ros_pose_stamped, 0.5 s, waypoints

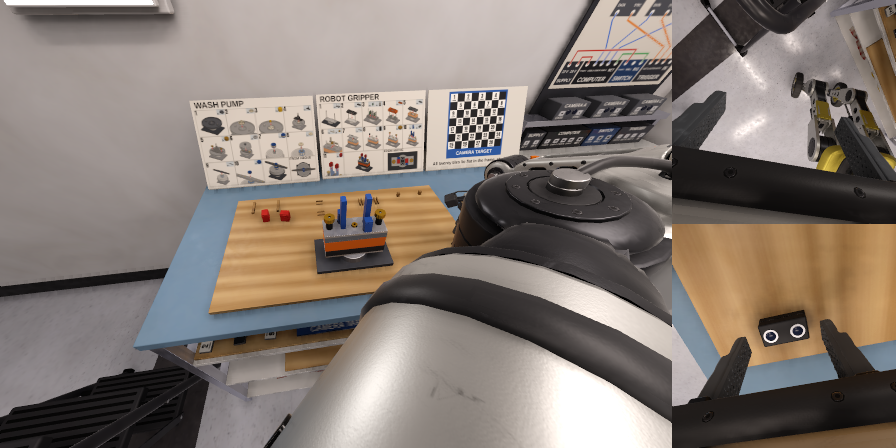R 73 -586 52, 0 0 -100, 74 -68 0, 70. L 288 365 388, 0 0 -100, 0 -100 0, 110. Base. Head -51 45. Camera 92 -63 505, 45 -55 -70, -77 -63 0
right_pose: {position: {x: 0.0730, y: -0.5863, z: 0.0525}, orientation: {x: -0.916, y: -0.402, z: 0.002, w: 0.000}}
right_gripper: {position: 0.0705}
left_pose: {position: {x: 0.2880, y: 0.3648, z: 0.3876}, orientation: {x: 1.000, y: 0.001, z: 0.000, w: 0.000}}
left_gripper: {position: 0.1100}
base: {forward: 0.0000, left: 0.0000, turn_left: 0.000}
head: {pan: -0.885, tilt: 0.781}

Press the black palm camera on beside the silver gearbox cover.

right_pose: {position: {x: 0.0735, y: -0.5857, z: 0.0309}, orientation: {x: -0.917, y: -0.399, z: -0.001, w: 0.000}}
left_pose: {position: {x: 0.2882, y: 0.3644, z: 0.3874}, orientation: {x: 1.000, y: 0.001, z: 0.000, w: 0.000}}
